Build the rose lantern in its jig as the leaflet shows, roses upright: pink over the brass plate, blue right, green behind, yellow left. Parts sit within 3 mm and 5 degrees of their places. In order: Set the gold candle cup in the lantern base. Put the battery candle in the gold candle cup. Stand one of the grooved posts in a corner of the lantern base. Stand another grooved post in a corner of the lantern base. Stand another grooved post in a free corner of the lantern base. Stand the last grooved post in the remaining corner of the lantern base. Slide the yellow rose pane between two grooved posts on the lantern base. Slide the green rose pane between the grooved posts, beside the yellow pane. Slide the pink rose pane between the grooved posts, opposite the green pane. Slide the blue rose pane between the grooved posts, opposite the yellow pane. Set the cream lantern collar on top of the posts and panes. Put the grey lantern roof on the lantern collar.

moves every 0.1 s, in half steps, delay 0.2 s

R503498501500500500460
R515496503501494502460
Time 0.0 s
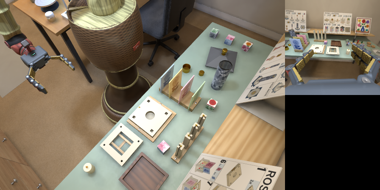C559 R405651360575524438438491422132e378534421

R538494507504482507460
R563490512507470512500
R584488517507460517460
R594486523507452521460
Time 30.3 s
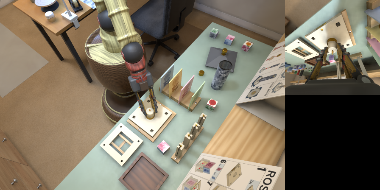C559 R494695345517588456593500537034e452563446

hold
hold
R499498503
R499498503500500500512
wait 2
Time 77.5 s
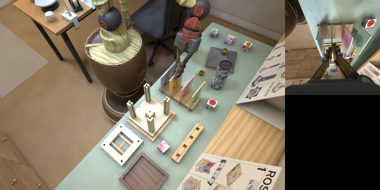C559 R526673379474590464577497436003e465562453

R496432497501464502500
R495436496501464502500
R494438494501464502500
R492438493498464501500
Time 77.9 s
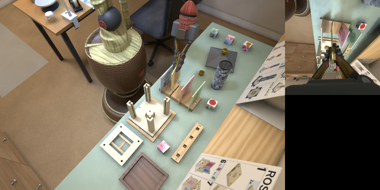C559 R525658378483590460590497456003e456559459

R491440491498464501500
R488442490500462500500
R487444489501462502500
R485446488501464502500
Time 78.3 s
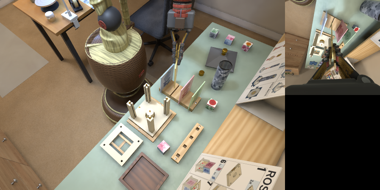C559 R524646377495590456598498483003e447557465

R483448484498464501500
R479450482498464501500
R475452479498464501500
R469458476501464502500
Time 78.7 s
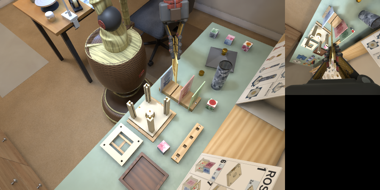C559 R521635374506590456599498511003e439556470

R464466471501464502500
R462474466498464501500
R458484463496462502500
R455496463496462502500
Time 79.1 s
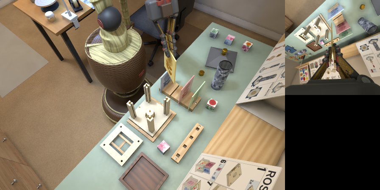C559 R515627368518590460593498537003e436555475

R455506463498464501500
R458518463499464503500
R463530468499466503500
R472536476498472501500
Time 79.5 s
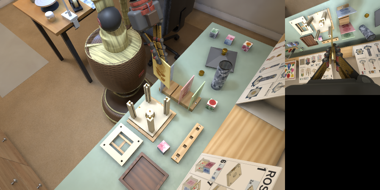C559 R506628360528590465579499562003e438555476

R483534489498480501500
R490522498498488501500
R496508502
hold
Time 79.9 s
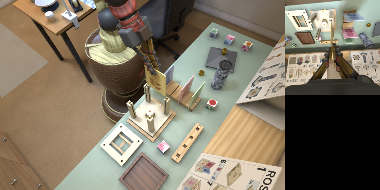C559 R501636355534590471565500576003e442555471

hold
hold
hold
R499496503
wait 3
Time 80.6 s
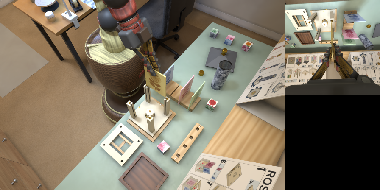C559 R501636355534590471565500576003e442555471

R499500503
R499504503
R501508502
R500508500
R498508501
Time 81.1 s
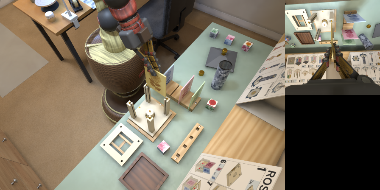C559 R502637355534590471565500576003e442555471

R498508501
R499508503
R499508503
hold
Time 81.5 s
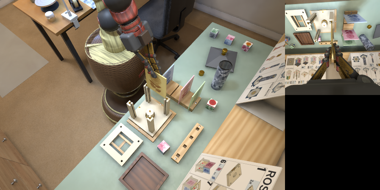C559 R502639355534590471565500576003e442555470

R498498501
hold
hold
R498516501
R498534501
